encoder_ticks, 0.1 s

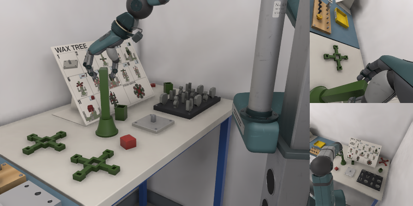R joints -84 23 99 19 -20, 126 603 1002, 21 4 -98, -17 99 0, 40, tips 15 19 124, 21 74 125, 4 75 125. Torso joints 580. Base. Camera -727 365 1220, 94 8 -34, 9 -100 1
1097,2308,3171,2269,1817,40,15,19,124,21,74,125,4,75,125,580,0,0,2048

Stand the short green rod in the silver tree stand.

1098,2307,3172,2269,1817,32,15,24,124,21,69,125,4,71,125,580,0,0,2048
